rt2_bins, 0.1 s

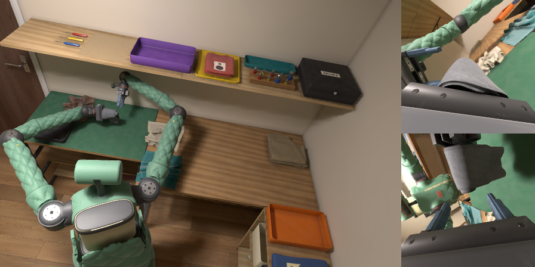R 787 -228 215, -67 37 -64, 57 -31 -77, 80. L 757 -173 168, -48 -87 9, -43 14 -89, 4. Base. Camera -683 -39 1547, 58 -36 -73, -38 -91 15

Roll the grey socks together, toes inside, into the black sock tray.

0 129 134 126 128 128 128 69 128 128 128 128 128 128 248 128 128 128
